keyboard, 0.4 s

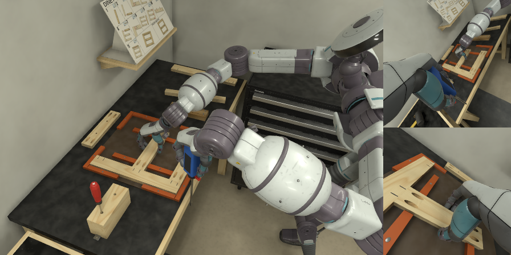R -157 1122 1113, 1 100 0, -93 1 38, 58, tips 21 18 153, 30 96 154, 6 96 154. L 27 708 635, 0 100 0, 57 0 -82, 35, tips 23 -31 153, 29 -87 155, 5 -86 154. Base. Camera 1154, 2 66 75, 100 -3 0

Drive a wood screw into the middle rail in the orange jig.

R> d7 r49 w13 q1 z13 thumb 0 -5 0 index 0 6 0 middle 0 5 0 L> d2 f17 w111 q3 x15
